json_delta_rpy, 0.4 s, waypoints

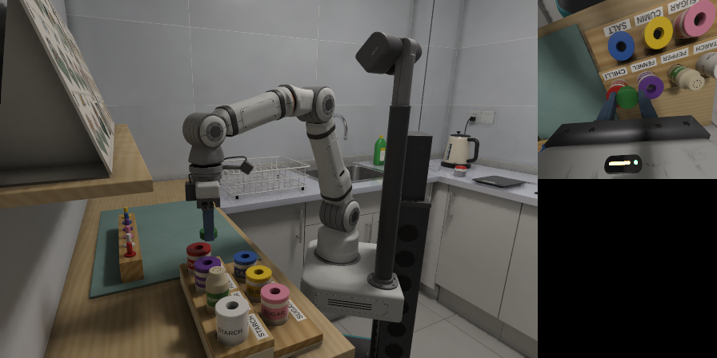R 351 450 153, 1 0 -100, -44 90 0, 37. Base. Camera 84 1053 435, 20 -95 -24, -98 -21 0

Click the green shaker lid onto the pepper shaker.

{"arm": {"position": {"x": -50.6, "y": 88.9, "z": 12.1}, "rotation": {"roll": 0.3, "pitch": 0.1, "yaw": 0.0}, "grip": 0.25}, "base": {"forward": 1.1, "left": 0.0, "turn_left": 0.0}}
